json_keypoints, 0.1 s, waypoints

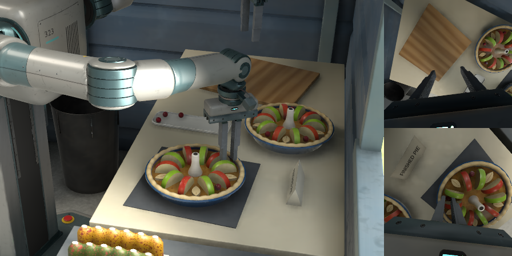R 644 -17 70, 0 0 -100, -72 -70 0, 18. L 514 460 221, 0 0 -100, 69 -72 0, 80. Base. Camera 1140 -1304 958, -37 78 -51, 90 43 1
{"right": {"points": [644.5, -16.8, 190.4, 658.0, -3.3, 70.4, 630.6, -29.8, 70.4]}, "left": {"points": [514.0, 459.9, 340.9, 548.5, 424.2, 220.8, 479.3, 496.0, 221.0]}, "base": [0.0, 0.0, 0.000]}

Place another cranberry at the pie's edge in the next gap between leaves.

{"right": {"points": [617.7, -1.4, 220.8, 631.6, 12.2, 100.9, 604.0, -14.1, 100.8]}, "left": {"points": [514.1, 460.1, 340.9, 549.0, 425.2, 220.7, 478.8, 496.1, 221.1]}, "base": [-0.1, 0.4, 0.000]}
